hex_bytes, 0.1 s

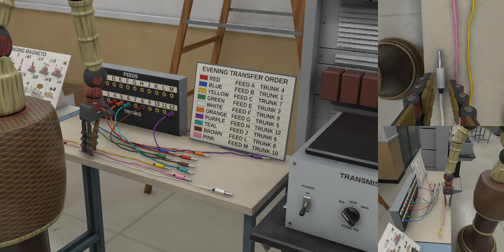R -372 767 1752, -14 99 4, 53 4 85, 23. Base. Camera 803, 0 36 93, 100 1 0

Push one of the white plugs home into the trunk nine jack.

7FF802821800800800D41800800800
